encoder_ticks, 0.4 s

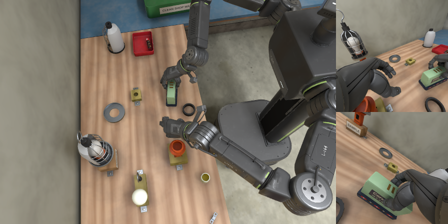R joints 107 29 -116 110 -123 66 -74, 541 -64 61, 3 11 -99, 98 -19 0, 28, tips 12 17 104, 20 58 105, 5 58 104, -9 36 47, -18 35 43. L joints 105 56 -104 104 95 -39 49, 560 134 157, -10 -52 -85, -98 19 0, 30, tips 12 -18 105, 20 -61 106, 6 -61 106, -8 -34 56, -18 -33 50. Torso joints 630. Base. Camera 594 452 959, -2 -41 -91, -99 14 -4
3265,2377,724,3303,651,2802,1209,28,12,17,104,20,58,105,5,58,104,-9,36,47,-18,35,43,3242,2680,868,3235,3134,1601,2602,30,12,-18,105,20,-61,106,6,-61,106,-8,-34,56,-18,-33,50,630,0,0,2048

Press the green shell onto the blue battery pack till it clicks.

3272,2379,729,3308,659,2807,1207,13,16,49,93,18,43,100,5,43,99,-9,36,47,-18,35,43,3242,2683,868,3238,3135,1601,2602,31,12,-18,105,20,-61,106,6,-61,106,-8,-34,55,-18,-33,50,630,0,0,2048
